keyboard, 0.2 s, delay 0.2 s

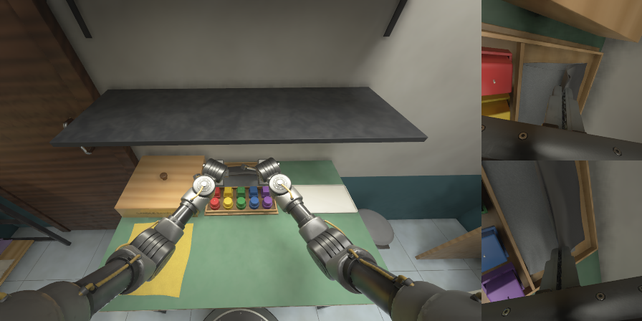R 95 665 554, -2 81 58, -2 -58 81, 3. L -96 665 550, -1 82 58, -1 -58 82, 3. Base. Head 0 46. Camera 1515, 0 72 70, 100 0 0

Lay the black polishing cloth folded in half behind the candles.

R> f7 s3 k1 z3 L> f7 s3 k1 z2
